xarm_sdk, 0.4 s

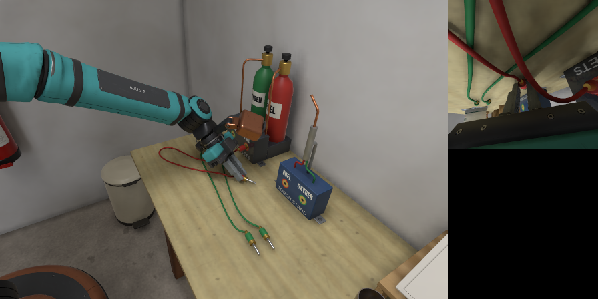R 759 -11 20, 39 -59 -71, 84 55 0, 15. Camera 428 -493 542, 40 70 -60, 88 -48 2
arm.set_servo_cartesian([758.9, -11.3, 20.2, 179.9, 44.7, 123.3])
arm.set_gripper_position(113)

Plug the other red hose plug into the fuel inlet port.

arm.set_servo_cartesian([755.9, -24.8, 52.7, 184.9, 45.1, 136.7])
arm.set_gripper_position(0)
